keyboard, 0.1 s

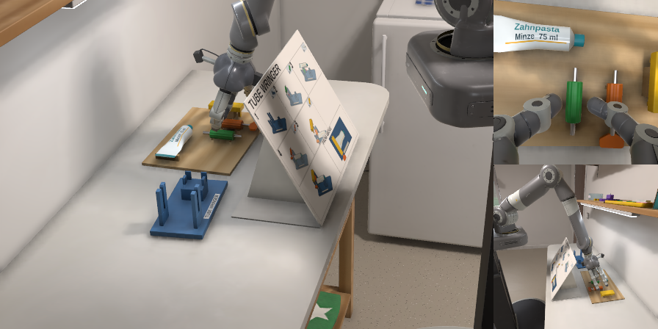R -103 841 1796, -30 94 18, 31 -8 95, 29, tips 0 -28 176, 30 120 161, 0 24 177, -30 125 157. Base. Camera 911, -2 48 88, 100 5 0

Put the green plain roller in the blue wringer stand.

> a1 f9 z5
